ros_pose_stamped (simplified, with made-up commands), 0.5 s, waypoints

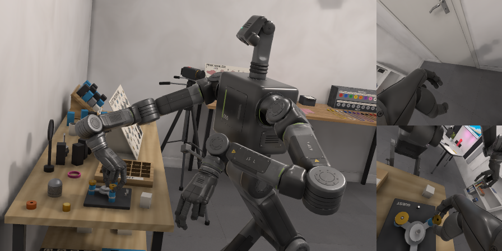R 481 -35 76, 0 0 -100, -74 67 0, 19, tips 15 27 124, 24 61 125, 6 60 125, -10 43 56, -22 41 51. L 359 323 133, 0 0 -100, -81 -59 0, 45, tips 15 -17 124, 24 -77 126, 7 -76 126, -10 -40 66, -22 -39 60. Base. Camera 832 1214 690, -42 -87 -27, -91 40 14
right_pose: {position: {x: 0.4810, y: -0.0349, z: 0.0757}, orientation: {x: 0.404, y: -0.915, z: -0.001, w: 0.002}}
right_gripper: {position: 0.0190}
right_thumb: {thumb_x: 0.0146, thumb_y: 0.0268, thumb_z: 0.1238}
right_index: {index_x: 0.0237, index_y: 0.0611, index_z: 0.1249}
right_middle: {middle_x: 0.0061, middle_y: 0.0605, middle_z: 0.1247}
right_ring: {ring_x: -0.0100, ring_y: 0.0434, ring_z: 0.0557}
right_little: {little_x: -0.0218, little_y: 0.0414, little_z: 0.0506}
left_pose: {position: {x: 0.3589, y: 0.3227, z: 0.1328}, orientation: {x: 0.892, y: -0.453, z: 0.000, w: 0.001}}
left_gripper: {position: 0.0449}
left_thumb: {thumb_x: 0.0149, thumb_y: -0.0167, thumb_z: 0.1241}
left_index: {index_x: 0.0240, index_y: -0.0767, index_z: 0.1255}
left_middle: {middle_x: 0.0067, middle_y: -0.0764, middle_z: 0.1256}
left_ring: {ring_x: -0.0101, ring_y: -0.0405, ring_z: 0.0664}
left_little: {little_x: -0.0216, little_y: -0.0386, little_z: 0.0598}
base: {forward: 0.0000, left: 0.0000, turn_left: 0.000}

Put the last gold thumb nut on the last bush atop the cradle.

right_pose: {position: {x: 0.4828, y: -0.0357, z: 0.0757}, orientation: {x: 0.404, y: -0.915, z: -0.001, w: 0.002}}
right_gripper: {position: 0.0051}
right_thumb: {thumb_x: 0.0161, thumb_y: 0.0378, thumb_z: 0.1212}
right_index: {index_x: 0.0228, index_y: 0.0554, index_z: 0.1232}
right_middle: {middle_x: 0.0056, middle_y: 0.0556, middle_z: 0.1226}
right_ring: {ring_x: -0.0101, ring_y: 0.0436, ring_z: 0.0555}
right_little: {little_x: -0.0210, little_y: 0.0406, little_z: 0.0515}
left_pose: {position: {x: 0.3583, y: 0.3224, z: 0.1334}, orientation: {x: 0.892, y: -0.453, z: 0.000, w: 0.000}}
left_gripper: {position: 0.0451}
left_thumb: {thumb_x: 0.0150, thumb_y: -0.0168, thumb_z: 0.1241}
left_index: {index_x: 0.0240, index_y: -0.0762, index_z: 0.1248}
left_middle: {middle_x: 0.0067, middle_y: -0.0764, middle_z: 0.1250}
left_ring: {ring_x: -0.0102, ring_y: -0.0406, ring_z: 0.0665}
left_little: {little_x: -0.0213, little_y: -0.0386, little_z: 0.0598}
